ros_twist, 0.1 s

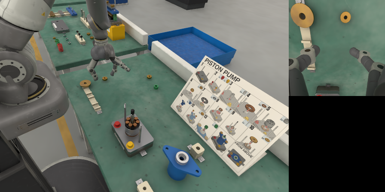R 424 153 93, 0 -1 -100, 99 -15 1, 69, tips 0 -52 176, 30 121 160, 0 40 178, -30 123 159. Base. Camera 49 -566 665, 51 54 -67, 77 -64 6

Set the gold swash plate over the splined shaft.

twist: {linear: {x: 0.046, y: 0.201, z: -0.061}, angular: {x: -0.02, y: 0.03, z: -0.01}}
gripper: {position: 0.060}
thumb: {thumb_x: 0.000, thumb_y: 0.012, thumb_z: 0.000}
index: {index_x: 0.000, index_y: 0.000, index_z: 0.000}
middle: {middle_x: 0.000, middle_y: 0.016, middle_z: -0.003}
ring: {ring_x: 0.000, ring_y: 0.000, ring_z: 0.000}
cmd_vel: {linear: {x: 0.000, y: 0.000}, angular: {z: 0.00}}
